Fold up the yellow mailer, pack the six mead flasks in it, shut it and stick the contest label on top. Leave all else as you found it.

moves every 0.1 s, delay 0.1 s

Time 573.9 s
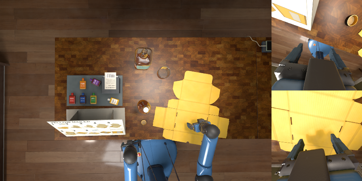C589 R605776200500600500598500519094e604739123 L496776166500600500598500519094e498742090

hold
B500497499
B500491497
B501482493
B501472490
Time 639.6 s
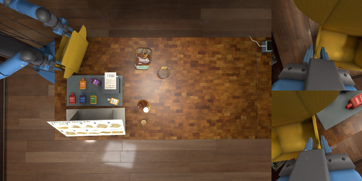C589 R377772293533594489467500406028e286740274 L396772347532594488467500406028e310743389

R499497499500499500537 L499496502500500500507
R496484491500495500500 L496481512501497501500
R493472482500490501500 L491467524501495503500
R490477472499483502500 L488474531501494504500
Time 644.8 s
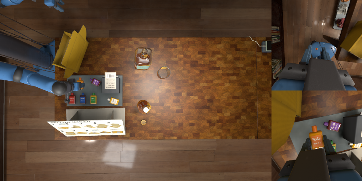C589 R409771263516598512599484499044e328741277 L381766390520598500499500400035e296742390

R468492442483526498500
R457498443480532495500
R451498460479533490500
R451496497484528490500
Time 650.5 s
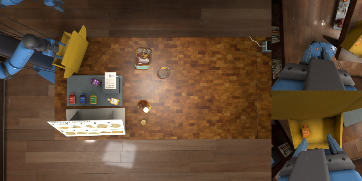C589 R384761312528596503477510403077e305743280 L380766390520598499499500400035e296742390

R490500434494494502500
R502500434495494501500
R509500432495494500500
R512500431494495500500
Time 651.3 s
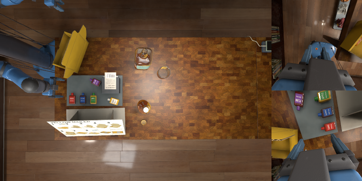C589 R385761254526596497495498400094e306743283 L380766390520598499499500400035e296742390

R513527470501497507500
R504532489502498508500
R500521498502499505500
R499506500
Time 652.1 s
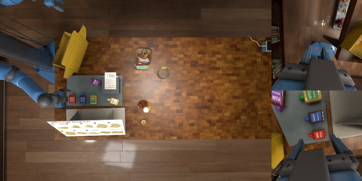C589 R391774240515599500501500400094e317743277 L380766390520598500499500400035e296742390

R499529500
R499524500
R499517501
R500511500
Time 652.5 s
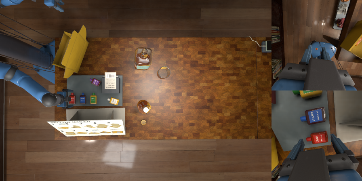C589 R390786240515599501501500400094e314743279 L380766390520598500499500400035e296742390

R500505500
R500501500
hold
R500500500500499500480
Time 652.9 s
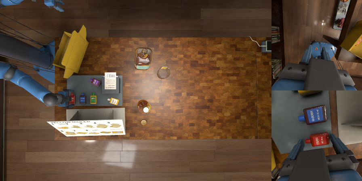C589 R390789240515599500501500400094e313743280 L380766390520598500499500400035e296742390

hold
hold
hold
hold
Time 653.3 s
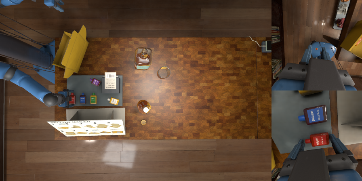C589 R390790240515599501502500400084e313743280 L380766390520598500499500400035e296742390

hold
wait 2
R500479500500500500490
R500457500499500499500
R501447500498500496500
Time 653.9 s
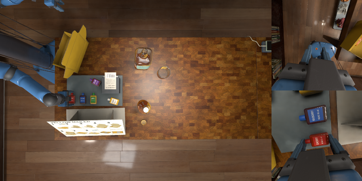C589 R390786240515599500502500400079e314743279 L380766390520598500499500400035e296742390

R498448505497499494500
R486458527496489493500
R474473550495478493500
R472486563497473495500
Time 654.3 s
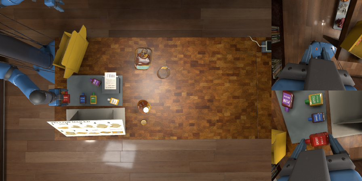C589 R388765245523597497509495401079e311743281 L381766390520598500499500400035e296742390

R476494568499471499500
R482499569500470501500
R489501569501470501500
R502501569501469500500
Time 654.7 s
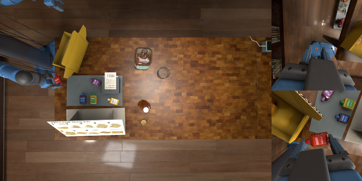C589 R377761274527596504549490413079e293742285 L380766391520598500499500400035e296742390

R514501568501470499500
R519503560501474500500
R519506550501478501500
R518512542500482503500
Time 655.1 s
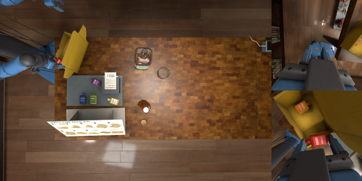C589 R380761299523596514578490439079e298743280 L380766390520598500499500400035e296742390

R516517535498484504500
R513516525498488504500
R509512516499492504500
R504506509
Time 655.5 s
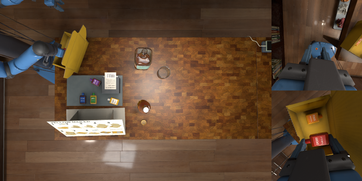C589 R388768317513598516593494463079e311743283 L380766390520598500499500400035e296742390

R501502503
hold
hold
R499519500499499503500
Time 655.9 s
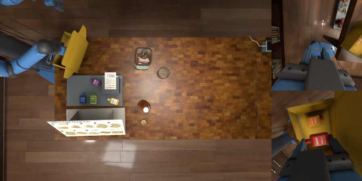C589 R389770320511598517594496466079e314743284 L380766390520598500499500400035e296742390

R499538500498499505500
R499540499498500504500
R499534499
R499525500
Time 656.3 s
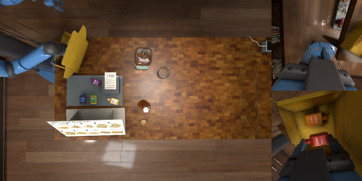C589 R389783319505599514594500467079e313743283 L380766390520598500499500400035e296742390

R499516500500499500514
R499508500500499500510
R500502500
hold
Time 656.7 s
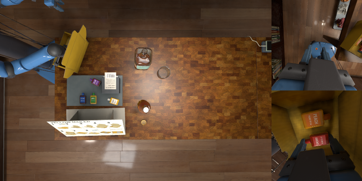C589 R388791319505599514595500468085e311743283 L380766390520598500499500400035e296742390

hold
hold
hold
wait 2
R500480500
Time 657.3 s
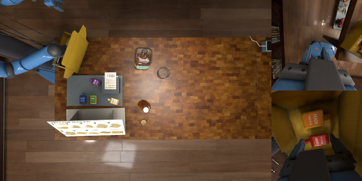C589 R388791319505599514595500468089e311743283 L380766390520598500499500400035e296742390

R500459500500501499500
R501449501502501496500
R500448499503502493474
R493459487503511493500
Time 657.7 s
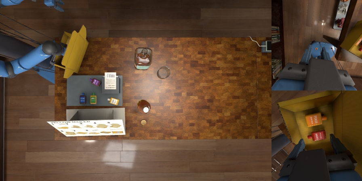C589 R389776320508598516594498467089e313743283 L380766390520598500499500400035e296742390

R482473472504522495500
R473482455504534498500
R468488443503543501500
R473495443502544502500
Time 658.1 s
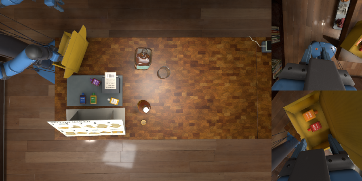C589 R382762308521596516578493438069e301743280 L380766390520598499499500400035e296742390

R481499449501541503500
R487500453501539503500
R491501455501539502500
R496501456501539501500
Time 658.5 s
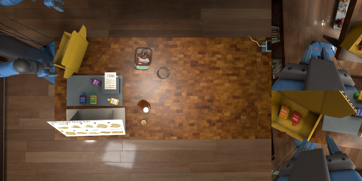C589 R373761284524597505527498404063e288741282 L380766390520598500499500400035e296742390

R501500457501539500500
R510500458501539498500
R520500460501539497500
R528500463502539497500
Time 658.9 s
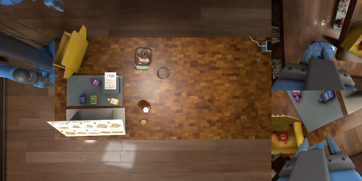C589 R374761266524597493468502405063e291741286 L380766390520598499499500400035e296742390

R534500466502539496500
R538501466502538496500
R541503467503538497500
R547507468505540499500
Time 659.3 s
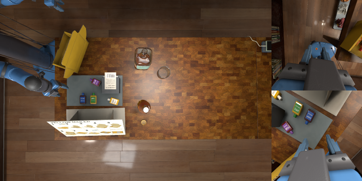C589 R388761250522596483420508440063e309743282 L380766390520598500499500400035e296742390

R549512471506540501500
R537516480505529504500
R521518489503517506500
R508521496503508506500
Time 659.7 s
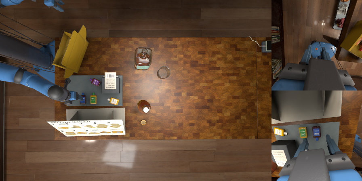C589 R408766238509598482401508491063e333740274 L380766390520598500499500400035e296742390

R500520501503503505500
R497512501
hold
R500500500500499500500
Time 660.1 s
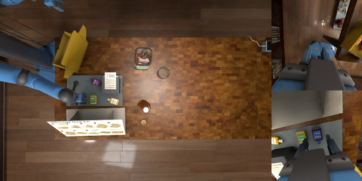C589 R410774238500599485400500500063e337738272 L380766390520598500499500400035e296742390

hold
R500503500
R499514500
R498526500
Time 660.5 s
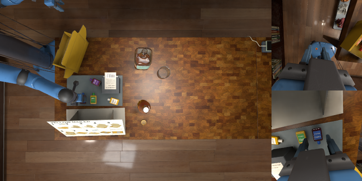C589 R410775237500599485400500499063e337738272 L380766390520598500499500400035e296742390

R499528500
R500524500
R500517500
R500511500
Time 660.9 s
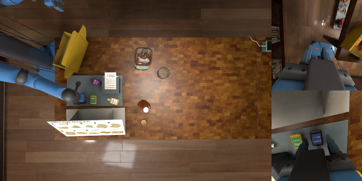C589 R409786237500599485400500499063e335739273 L380766390520598500499500400035e296742390

R500505500
hold
R499500500
R499500500500500500474
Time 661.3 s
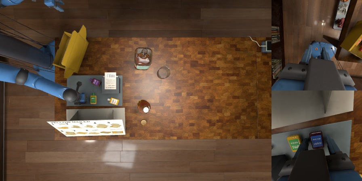C589 R409789237500599485400500499063e334739273 L380766390520598500499500400035e296742390

R500500500
hold
hold
hold
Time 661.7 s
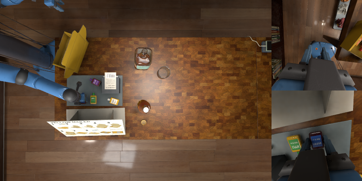C589 R409790237500599485400500499047e334739273 L380766390520598500499500400035e296742390

hold
hold
R500499500500500500490
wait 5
R500480500
R500459500
R500447500498499495500
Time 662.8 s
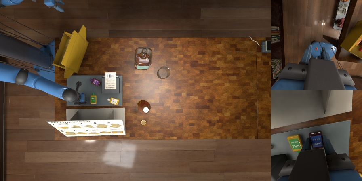C589 R409786237500599485400500499043e334739273 L380766390520598500499500400035e296742390

R495445500495497490500
R477455504491491487500
R458467508488485486500
R448478517485483490500
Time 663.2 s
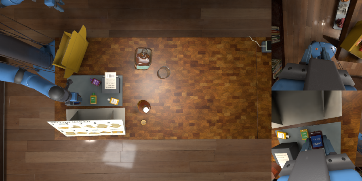C589 R405764238515596478401514491043e328741275 L381766390520598500499500400035e296742390

R445487526481482497500
R452495539483482504500
R463502552490484509500
R477506561499487509500
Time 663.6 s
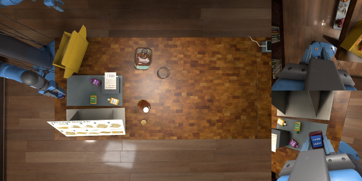C589 R383757249530588462409514461043e295742284 L380766390520598500499500400035e296742390

R490506567507488506500
R501504570514487502500
R509501572519487497500
R515499573521485493500
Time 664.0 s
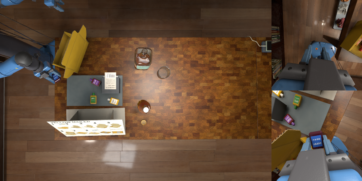C589 R377759278529592473417510445043e290741277 L380766390520598500499500400035e296742390

R519498573520481490500
R517505556511475497500
R511516528497469507500
R505523503487469513500
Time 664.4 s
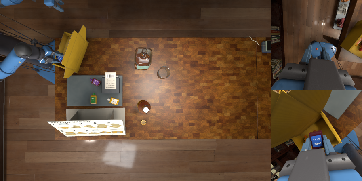C589 R383760307539592506438531428043e294742276 L380766390520598500499500400035e296742390

R498524486483474516500
R496516485487483512500
R497505494
hold
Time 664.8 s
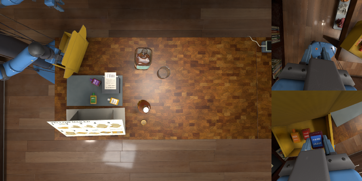C589 R384769305520598499465506406043e303743280 L381766390520598500499500400035e296742390

R499499500499500500500
hold
R501501500
R500514500500501501500
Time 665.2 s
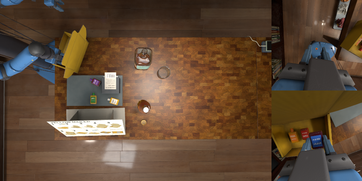C589 R383769304518598496468503405043e304743280 L380766390520598500499500400035e296742390

R499532500499501503500
R499539500499500503500
R499536500500500502500
R499527500
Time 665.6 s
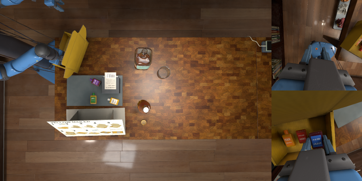C589 R383781304515599495467500406043e302743279 L380766390520598500499500400035e296742390

R499519500500500500514
R500511500500500500510
hold
R500500500
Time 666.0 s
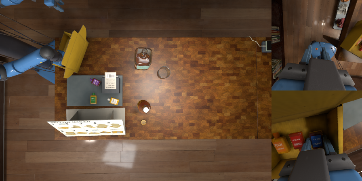C589 R383791304514599495467500406043e301743279 L380766390520598500499500400035e296742390

hold
hold
hold
hold
R500480500
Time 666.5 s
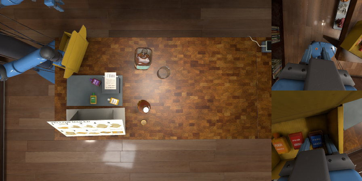C589 R383791304514599495467500406053e301743279 L380766390520598500499500400035e296742390

R500459500500500499500
R501449500501499496500
R500448498502500494513
R495458482502505493500
